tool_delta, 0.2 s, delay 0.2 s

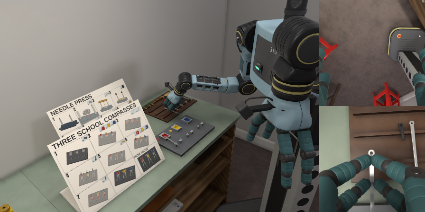R 21 738 1240, -37 86 34, 68 0 73, 0, tips 18 -7 130, 19 6 130, -19 9 132, -19 -9 131. L 209 346 387, 0 100 0, -17 0 99, 112, tips 19 66 131, 19 -66 131, -19 -66 131, -19 66 131. Base. Camera 814, -2 51 86, 100 5 0

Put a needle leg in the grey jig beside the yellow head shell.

R411444450495500510500t500502500i500497499m500494498r500506498 L500499500500500500500 B500500500
